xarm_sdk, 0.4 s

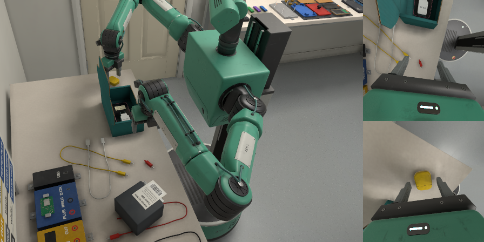R 429 -313 31, -1 -1 -100, -81 -59 1, 70. L 412 154 158, -1 -24 -97, -100 0 1, 78. Base. Camera 672 893 979, -34 -63 -70, -92 36 12
right.set_servo_cartesian([429.4, -313.0, 31.1, 179.4, -0.1, -54.0])
right.set_gripper_position(539)
left.set_servo_cartesian([412.3, 154.5, 158.1, 179.5, -13.8, -89.9])
left.set_gripper_position(605)
base.move(0.0, 0.0, 0.0)

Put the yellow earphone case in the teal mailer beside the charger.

right.set_servo_cartesian([429.2, -312.8, 18.1, 179.6, -0.1, -54.1])
left.set_servo_cartesian([411.9, 154.7, 158.2, 179.5, -13.8, -89.9])
